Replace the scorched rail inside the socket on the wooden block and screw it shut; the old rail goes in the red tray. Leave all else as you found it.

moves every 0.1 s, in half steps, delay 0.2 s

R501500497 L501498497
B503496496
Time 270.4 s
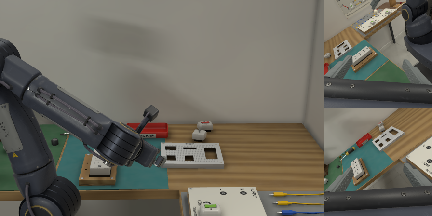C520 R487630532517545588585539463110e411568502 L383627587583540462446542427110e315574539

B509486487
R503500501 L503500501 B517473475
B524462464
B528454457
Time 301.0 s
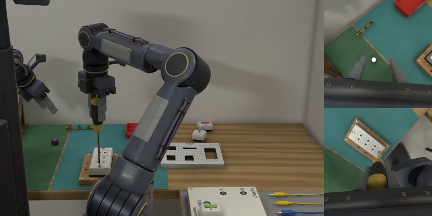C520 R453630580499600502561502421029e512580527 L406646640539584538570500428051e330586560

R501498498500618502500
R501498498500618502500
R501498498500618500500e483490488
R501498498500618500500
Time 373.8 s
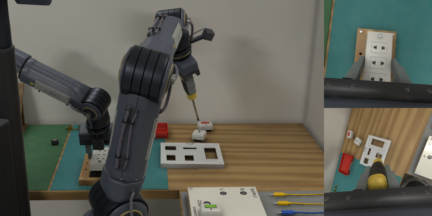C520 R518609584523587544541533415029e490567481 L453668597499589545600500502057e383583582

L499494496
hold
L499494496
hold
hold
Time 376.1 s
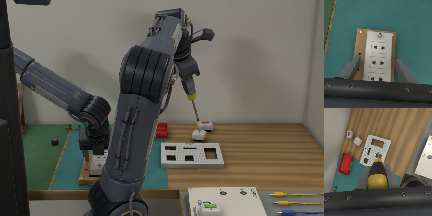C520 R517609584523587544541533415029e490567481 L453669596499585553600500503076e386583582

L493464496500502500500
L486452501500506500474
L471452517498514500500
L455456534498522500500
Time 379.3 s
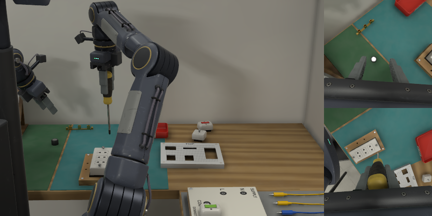C520 R457621610501600500541499591029e493580542 L406646640539584538570500428050e334582558

R501518498
hold
hold
hold
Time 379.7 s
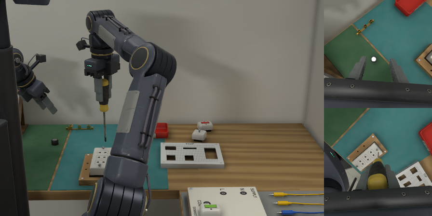C520 R454627611500600499555501583029e493581543 L406646640539584538570500428050e334582558

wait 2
R503498497
L503498495
hold
L501498498
hold
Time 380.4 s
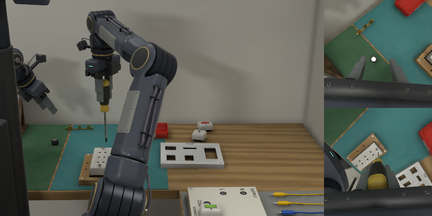C520 R455627611500600499555501584029e493581543 L406646639539584538570500428050e334582558

hold
R500498498500488500500
R500500498500472500500
R497502497500454500500
R495504497500436500500
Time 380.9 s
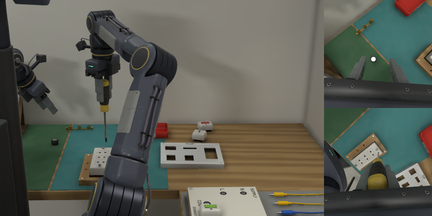C520 R455627611500600499549501587029e493581543 L406646639539584538570500428050e334582558

R495504497500428500500e510514514
R497504497500426500500
R497504497500426502500
R495504497499428502500
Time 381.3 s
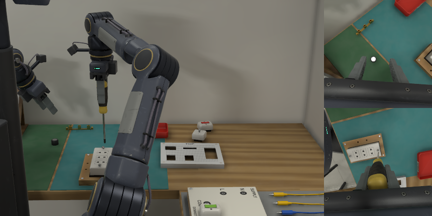C520 R454628611500600499503501600029e494583545 L406646639539584538570500428050e334582558

R495502497498438500500
R498502499500452500500
R500504498502470500500
R501508498
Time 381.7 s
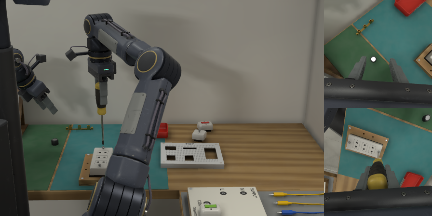C520 R452629611500600499455501589029e496585547 L406646639539584538570500428050e334582558

R501508498
R501506498500500500500
R501504498500474500500e508510508
R501502498500438500500
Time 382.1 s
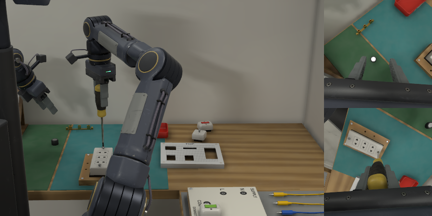C520 R452631611500600499447501585029e496585547 L406646639539584538570500428050e334582558

R501500498500418500500
R501500498500412500500
R501500498500412500500e512516514
R501500498500410500500
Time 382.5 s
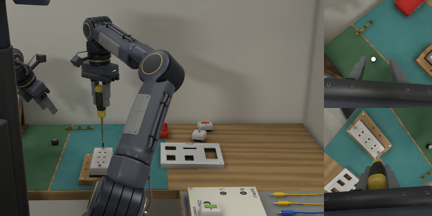C520 R452631611500600499415501552029e498587549 L406646639539584538570500428050e334582558

R501500498500412500500
R501498498500412500500e509516512
R500498498500414500500
R500498498500412500500
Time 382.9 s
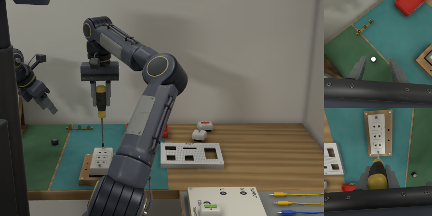C520 R452631611501600500401501487029e500590551 L406646639539584538570500428050e334582558

R499498496500412500500e502504501
R501498498500412500500
R501498498500412500500
R501498498500410502500e501500498
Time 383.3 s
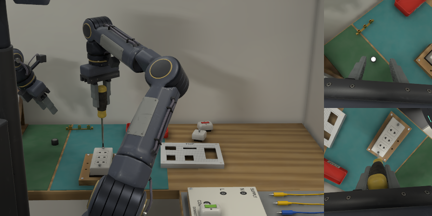C520 R452631611500600500430500429029e501592553 L406646639539584538570500428050e334582558

R501500498500410502500
R500498498502412500500
R501498498502414500500e500500500
R501498498500414500500
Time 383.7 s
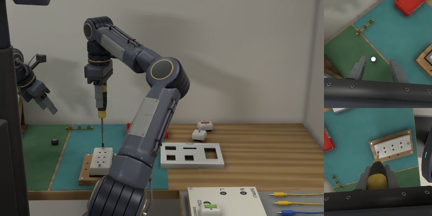C520 R452631611500600500490500400029e502593553 L406646639539584538570500428050e334582558

R500498498500410500500e500498498
R501500498500412500500
R501498496502412500500
R501498498500412500500e500498498
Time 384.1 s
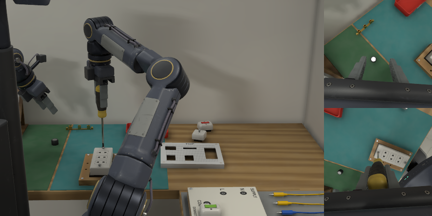C520 R452631611499600500553500415029e502593553 L406646639539584538570500428050e334582558

R500498498500412500500
R500498498500414500500e498498499
R501500498500440500500
R501498498500474502500
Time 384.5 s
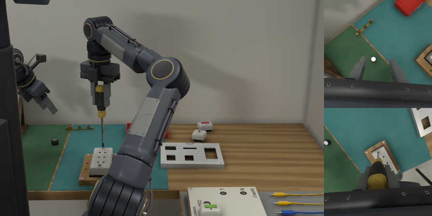C520 R452631611499600500594501466029e502593553 L406646639539584538570500428050e334582558

R501498498500494502500
hold
hold
R501490498
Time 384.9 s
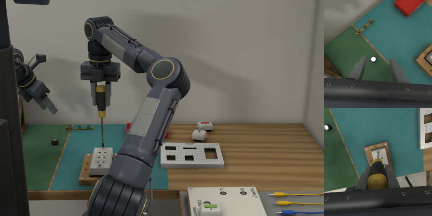C520 R452631611499600500599501486029e502593553 L406646639539584538570500428050e334582558

R501482498
R505478495502502500500
R513478493503506497500
R535474485507516496500
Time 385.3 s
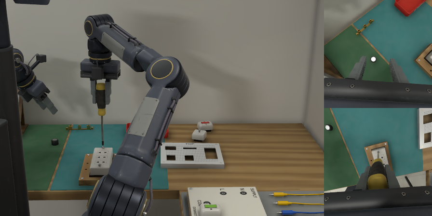C520 R452629611499600500599501486029e502592553 L406646639539584538570500428050e334582558

R560470475511526495500
R582470465517536496500
R592472463521542495500
R601472460522546497500 L504498493500498500500
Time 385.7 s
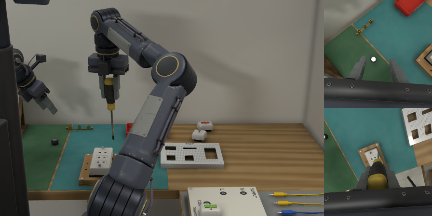C520 R462624607502600507596500471029e506588546 L406646639539584538570500428050e334582558

R597474461522544499500 L511500487500494500526
R597474461524544498500 L526504473498488500500
R597474459525544500500 L541508457496480501500
R601472458525544502500 L557512440495474503500
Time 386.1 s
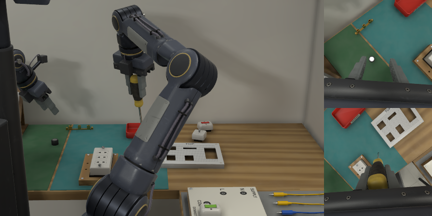C520 R483618598510597522581505441029e515579522 L408647638538584539572500431050e335581557

R597474461526542504500 L565514430493468504500
R592474463526540504500 L568516427494466501500
R586474464526536506500 L570516427494464501500
R567480471520528505500 L572516424494462501500
